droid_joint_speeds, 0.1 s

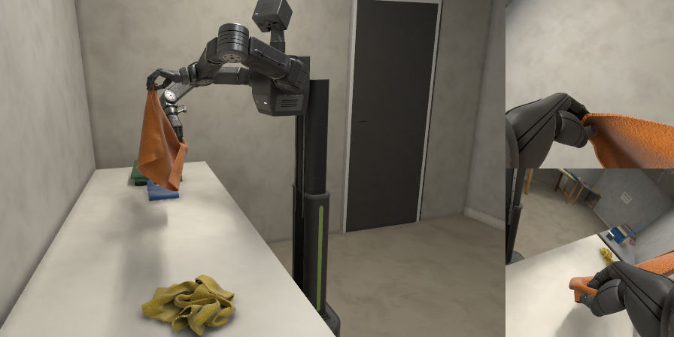R joints 98 46 -118 97 131 -49 -72, 475 -136 1122, 0 0 -100, -18 98 0, 0, tips 18 38 102, 17 53 106, 5 49 105, -11 44 102, -23 46 92. L joints 112 34 -111 124 16 -81 99, 572 61 1350, 72 4 -70, -70 13 -71, 0, tips 14 -40 102, 18 -51 106, 4 -47 105, -10 -42 102, -23 -44 92. Torso joints 934. Base. Camera 587 1440 1372, -27 -93 -24, -96 28 -2

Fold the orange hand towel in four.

[-0.01, 0.00, 0.01, -0.02, 0.01, -0.01, -0.02, 1.00, 0.000, 0.000, 0.000, 0.000, 0.000, 0.000, 0.000, 0.000, 0.000, 0.000, 0.000, 0.000, 0.000, 0.000, 0.000, 0.08, -0.04, -0.09, -0.02, 0.03, 0.03, 0.08, 1.00, 0.000, 0.000, 0.000, 0.000, 0.000, 0.000, 0.000, 0.000, 0.000, 0.000, 0.000, 0.000, 0.000, 0.000, 0.000, 0.001, 0.000, 0.000, 0.00]
